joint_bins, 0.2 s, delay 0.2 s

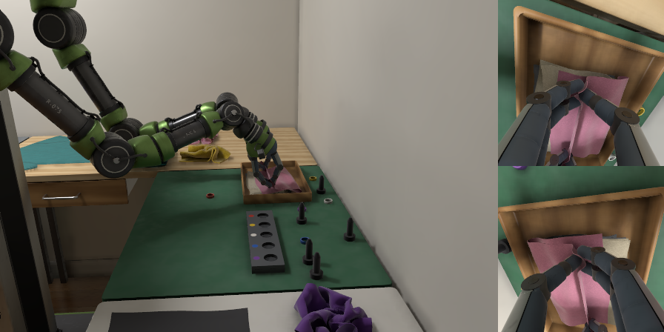R joints -28 31 75 -25 -59 -149, 699 41 43, 21 0 -98, -98 0 -21, 0, tips 0 -7 146, 12 4 147, -12 4 148. L joints -4 20 92 -10 -61 -165, 692 193 44, 20 0 -98, 97 16 20, 0, tips 0 6 146, 12 -5 148, -12 -5 147. Torso joints 554. Base. Camera 589 -1149 509, 4 94 -33, 100 -5 -2

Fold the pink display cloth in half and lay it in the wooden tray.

128 128 129 128 128 128 0 128 128 128 128 128 128 128 128 128 128 128 128 128 128 128 0 128 128 128 128 128 128 128 128 128 128 128 128 128
